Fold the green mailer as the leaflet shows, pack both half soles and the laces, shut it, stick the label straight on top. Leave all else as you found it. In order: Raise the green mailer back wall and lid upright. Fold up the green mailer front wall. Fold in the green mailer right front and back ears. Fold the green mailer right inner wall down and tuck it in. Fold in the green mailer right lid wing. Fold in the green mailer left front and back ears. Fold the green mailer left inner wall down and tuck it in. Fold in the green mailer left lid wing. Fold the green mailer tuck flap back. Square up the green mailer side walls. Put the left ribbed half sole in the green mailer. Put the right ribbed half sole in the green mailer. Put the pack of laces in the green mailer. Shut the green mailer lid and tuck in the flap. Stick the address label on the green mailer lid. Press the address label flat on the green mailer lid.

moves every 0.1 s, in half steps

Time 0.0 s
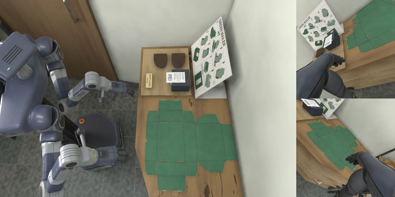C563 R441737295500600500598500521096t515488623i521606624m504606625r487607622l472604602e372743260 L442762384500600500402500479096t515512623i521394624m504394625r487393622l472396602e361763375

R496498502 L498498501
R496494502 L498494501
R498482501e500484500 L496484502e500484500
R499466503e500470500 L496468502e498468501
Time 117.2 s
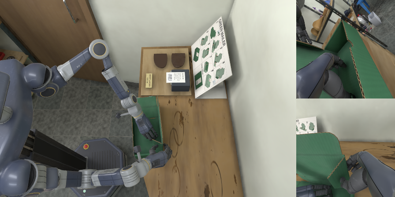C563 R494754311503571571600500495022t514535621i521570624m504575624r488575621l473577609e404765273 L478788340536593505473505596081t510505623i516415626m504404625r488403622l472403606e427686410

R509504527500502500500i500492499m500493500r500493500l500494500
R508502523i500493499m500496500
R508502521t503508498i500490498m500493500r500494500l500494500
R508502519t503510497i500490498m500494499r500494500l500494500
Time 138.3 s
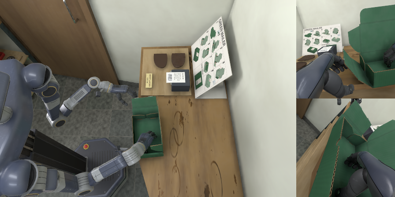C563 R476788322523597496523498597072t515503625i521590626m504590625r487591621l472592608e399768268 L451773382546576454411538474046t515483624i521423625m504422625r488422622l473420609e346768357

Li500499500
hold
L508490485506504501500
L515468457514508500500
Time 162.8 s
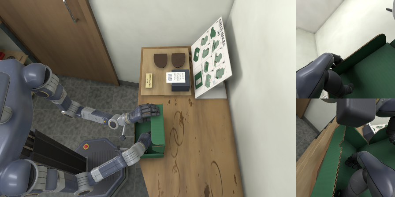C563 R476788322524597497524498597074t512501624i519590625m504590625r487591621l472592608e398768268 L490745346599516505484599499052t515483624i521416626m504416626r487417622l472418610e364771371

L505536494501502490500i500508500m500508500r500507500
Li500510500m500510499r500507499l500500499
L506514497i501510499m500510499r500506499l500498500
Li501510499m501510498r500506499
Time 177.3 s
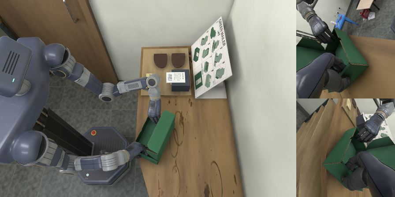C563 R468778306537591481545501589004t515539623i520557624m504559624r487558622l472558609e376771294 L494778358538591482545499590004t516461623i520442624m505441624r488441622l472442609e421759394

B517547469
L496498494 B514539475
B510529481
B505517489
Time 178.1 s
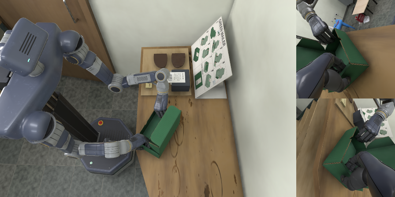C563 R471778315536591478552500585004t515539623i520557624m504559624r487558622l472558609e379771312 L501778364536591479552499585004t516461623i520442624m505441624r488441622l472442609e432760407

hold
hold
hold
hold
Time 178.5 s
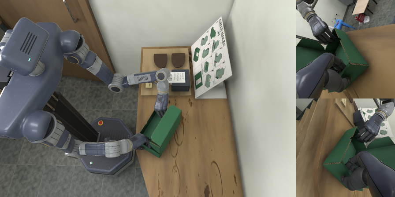C563 R471778316536591477552501585004t515539623i520557624m504559624r487558622l472558609e379771312 L502778365536591479552499585004t516461623i520442624m505441624r488441622l472442609e432760407

hold
hold
R498508502 L498510500
R498516502t502520491i500489496 L498518500t502481492i500510497r500503499
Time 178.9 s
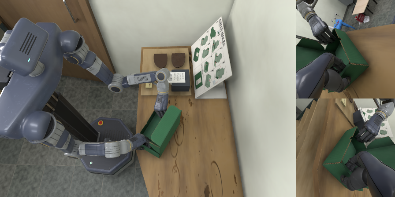C563 R471779316536591477552501585004t515539623i520557624m504559624r487558622l472558609e378771312 L502779365536591479552499585004t516461623i520442624m505441624r488441622l472442609e432760407

R498512502t501517493i500491497m500498499 L496512500t502483494i500508498m500504498
Rt501512496i500493498m500499500r500498499 Lt501488496i500506499m500503499r500502499
Rt500504499i500498499r500499500 Lt501496499i500502499m500501500r500501500
Rt500499500i500501500m500501500r500501500l500501500 Lt500500499i500499499m500499500r500499500l500499500
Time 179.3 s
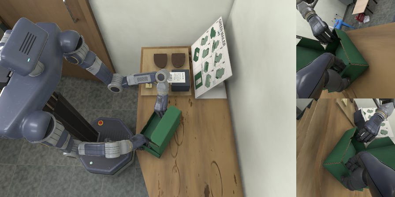C563 R471780316536591478552500585006t515537623i520558624m504559624r487559622l472558609e377771313 L502780365536591478552499585006t516463623i521442625m505441624r488441622l472442609e431760407

Rt500499500r500502500l500502500 Lt500500499m500499500
Rt500501500r500501500l500501500
Rt501500500i500501500m500502500r500502500l500502500 Lt501500500i500499500m500499500r500498500l500498500
Rt501497499i500504500m500504500r500504500l500504500 Lt501502500i499496500m500496500r500496500l500496500
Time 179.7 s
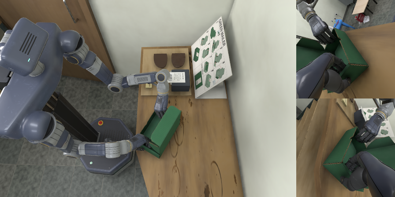C563 R471780316536591478552500585010t515535624i520560624m504561624r487561622l472560609e377771313 L502781365536591479552499585009t516464623i521440624m505440624r488440622l472440609e431760407

Rm500503500 Lt501503500m500497500
Ri500501500m500501500 Li500499500
Rt500496500i500501500m500501500r500503500l500505500 Lt500503500i500500501m500499500r500497500l500496500
R498498500t500493502i500505501m500505501r500506500l500508500 Lt499507501i501496501m500495501r500494500l500492500
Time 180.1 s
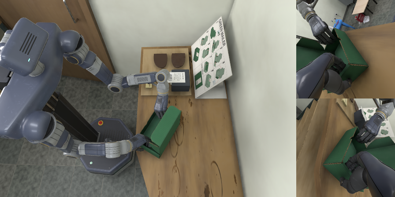C563 R471781316536591478552500585017t515531623i520562624m504563624r487565622l472566609e377771313 L502781365536591479552499585016t516468623i520438624m505437624r488435622l472435609e431760407

R494490503i500506501r500505500 L496490502i500495501
R491476505t500494501i500506501m500506501r500505500l500505500 L492480503t499507501i500494501m499495501r500496500l501494500
R483454510t500496500i500504500l500503500 L485460508t500505501i500495501m499496501r500497500l501496500
R477438513t500497500i500503500m500503500 L479442513t500505500i500495500m500496500r500497500l500497500
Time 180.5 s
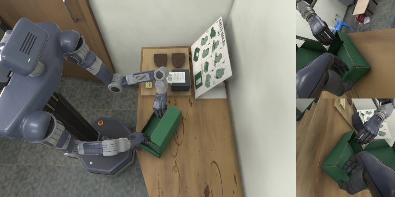C563 R469773317536591478552500585031t515524624i521570625m504570625r487571622l472573609e379771312 L499774366536591479552499585030t515476624i521430626m504430625r488430622l473427609e431760407

R479446511t500496500i500504500m500503500r500503500l500503500 L478440517t500504500i500496500m500496500r500496500l500497500
R484464500t500496500i500504500m500504500r500503500l500504500 L480448518
R481478472502500502500t500495500i500505500m500505500r500505500l500505500 L490452531500498502500t500504500i500496500m500496500r500496500l500496500
R475486443 L500454548t500504500i500496500m500496500r500496500l500496500
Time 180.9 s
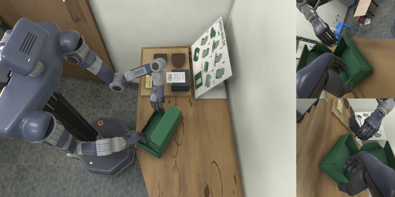C563 R464766314535591478552500585040t515519624i521575625m504575625r487575622l472577609e383771311 L496762372536591479551500586039t515480624i521426626m504426625r488425622l472423609e434759408

R476492432502500504500t500495500i500504500m500504500r500505500l500504500 L507464558500496502500t500505500i500495500m500495500r500496500l500495500e524486531
R480494434505500505500m500503500 L511474563498492504500r500497500e522488550
R492498447505500507500t500494500i500505500m500505500r500505500l501505500 L514486567498490504500t500505500i500495500m500495500r500495500l500495500e516492552
R505502461507500509500t500496500m500503500r500503500 L516494571498486504500m500497500l500497500e510494547
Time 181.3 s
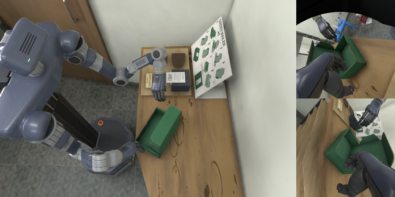C563 R462765301532593482552499585051t515514624i521580625m504580625r487581622l472583609e387771309 L499758386535592480546501589050t515485624i521420626m504420625r488420622l472418609e438756417

R516506466509502511500t500493500i500507500m500507500r500506500l500507500 L521498574498480504500t500507500i500494500m500494500r500494500l500495500e504494548
R524512463510502513500t500497500i500503500m500503500r500503500l500503500 L521500578499476506500t500504500i500497500m500497500r500497500l500497500e501492558
R528516464510500513500t500493500i500507500m500507500r500507500l500506499 L524498580497472506500t500507500i500494500m500493500r500494500l500494499e498490567
R530518464510500513500t500497500i500503500m500503500r500503500l500502500 L525498578497468506500t500503500i500497500m500497500r500497500l500497500e494490567
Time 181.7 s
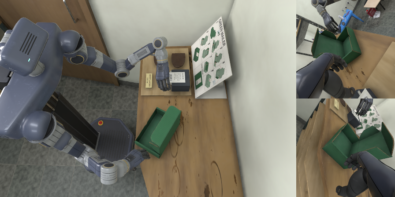C563 R467769293522597489553497585064t515508624i521586626m504586625r487587622l472589609e396769304 L505758404534593486527505596063t515492624i521414626m504414625r488414622l472412609e438755430

R530520466510500513500t500492500i500507500m500507500r500507500l500506498 L523498572497466508500t500506500i500494500m500494500r500494500l500495499e493490559
R529520470509500511500t500496500i500503500m500503500r500503500l500502499 L522500566497464508500t500503500i500497500m500497500r500497500l501499500e493490541
R527518475507500509500t500493500i500507500m500507500r501507500l500505498 L521498560497464508500t500506500i500494500m500494500r500494500l500496498e497492525
R523518477507500509500t500496500i500504500m500504500r501504500 L519498556497466508500t500503500i500497500m500497500r500497500
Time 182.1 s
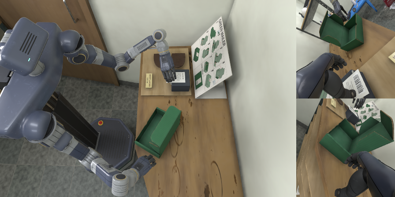C563 R474773287513599496553496585077t515501624i521593626m504593625r488593622l473592608e403766299 L510758419530595492499509600074t515497624i521409626m504409625r487408622l473409609e436753439

R522516479505502507500t500495500i500505500m500506500r500506500l499507497 L518498552497466506500t500505500i500495500m500495500r500495500l500494498
R520514480505502505500t500496500i500504500l500504498 L518498550497464506500
R516512484505500505500t500496500i500504500m500504500r500504500l500504498 L518498548497464506500t500505500i500496500m500496500r500496500l499494498
R514510486505500505500t500496500i500504500m500504500r500504500l500505498 L516498546497466508500i500497500m500497500r500497500l499495498
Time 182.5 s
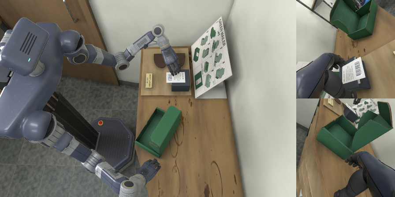C563 R478777283508600500554495584088t515495624i521599626m504598625r487599622l473596606e408764295 L514758430526596497472511595084t515503624i521404626m504404625r487404622l472404606e436752442

R513510488503500506500l499505498 L515498545497466508500t500503501i500497500m500497500r500497500
R511510489502500504500t500497500i500503500m500504500r500504500l499505498 L515498543497466506500t500503500i500497500m500496500r500496500l500497498
R509508491502500504500 L515498541497466506500
R507506491502500504500t500497499i500503499m501504500r500503499l500503498 L515498541497464508500
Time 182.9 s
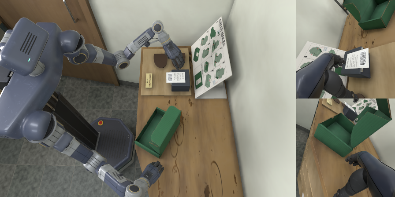C563 R481779281504600503554496584096t515492624i521602625m503602625r487603622l472601604e411762293 L518758440520598500447511584091t514506624i521400626m504400625r487399622l473403606e436751443

R507506493502500502500l500502499 L513498539497464508500
R505504495t500496499i500503499m500504500r500504500l500503499 L513498539497466506500t501504500i500497500m500496500r500497500l499494497
R502502496502500500500r500503500 L513498539497466506500
R500502498 L513498539497464508500r500497500
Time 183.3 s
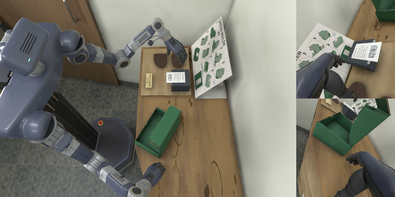C563 R482780280503600504554495584096t515488623i521606624m504606625r487607622l472603603e412761292 L521758449513599502425509566096t515510624i521397625m504396626r487397622l472399604e437750444

R500500498 L513500539497464508500i500499500l500498499
L513502539497466506500t500503499i500497499m500497500r500497500l500497498
L515506539497466506500i500497499
L513510539497466508500r500498499
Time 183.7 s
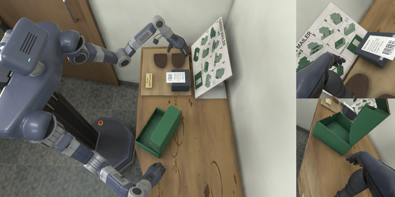C563 R482780280503600504554495584096t515487623i521606624m504607625r487607621l472603603e413761292 L525759458506600501410505543096t516512623i521395625m504394626r487393622l472398603e439748445

L513512541499466508500t500504498i500495497m500496498r500496498l500496498
L513516541499466506500
L512516537497468506500
L510514533499472506500i500497498l500498498
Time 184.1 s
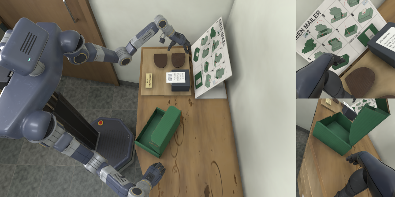C563 R482780280503600504554495584096t515487623i521606624m504607625r487607621l472603603e413761292 L528763467500600500402500519096t516515621i521395624m504390624r487390620l472394601e440746446

L506506519500484502500
R498500500
hold
L496498498500500500500
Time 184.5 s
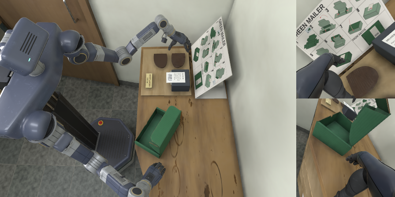C563 R482780280503600504554495584096t515487623i521606624m504607625r487607621l472603603e413761292 L528764469500600500401500515096t516515621i521395624m504390624r487390620l472393600e440746446

L496504498
L498528500500498500500
L500554502500496500500
L500568500
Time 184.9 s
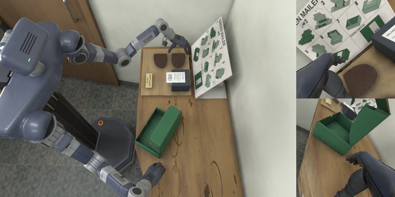C563 R482780280503600504554495584096t515487623i521606624m504607625r487607621l472603603e413761292 L528772469499600499401499513096t516515621i521395624m504390624r487390620l472393600e439748445

L500570500500498500500
L500562500
L498548500t500497502i500499500m500504502r500504502l500503503
L496524498t500497501i500501500m500502500
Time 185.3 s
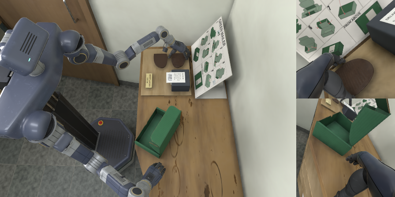C563 R482780280503600504554495584096t515487623i521606624m504607625r487607621l472603603e413761292 L529785469499600499401499512096t515514622i521395624m504392625r487392621l472394601e436751443

L494506499t500491502i500504501m500503500r500503501
Lt500499500i500499500m500501500
Lt500501500m500501501
Lt499500501i501500500m500504501r500503500l500502501
L496498500i500502501
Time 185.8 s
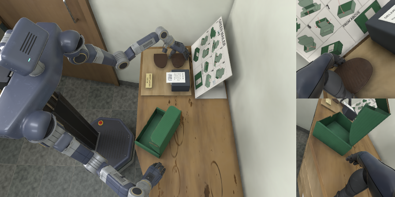C563 R482780280503600504554495584096t515487623i521606624m504607625r487607621l472603603e413761292 L528785469499600499401499512096t515512623i521395625m504394625r487394621l472397603e436752443

hold
hold
Lt500496500i500504500m500504500r500504500l500499500
Lt500494501i500503501m500502500l500502502
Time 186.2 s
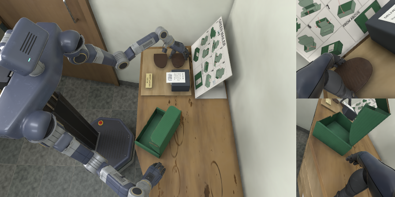C563 R482780280503600504554495584096t515487623i521606624m504607625r487607621l472603603e413761292 L528785469499600499401499512095t515508624i521398625m504398625r487398621l472397603e435752443

Lt500487503i500507502m500504501
Lt500488503r500504500l500505503
Lt500487503i500507502
Lt501480502i500511502m500505500
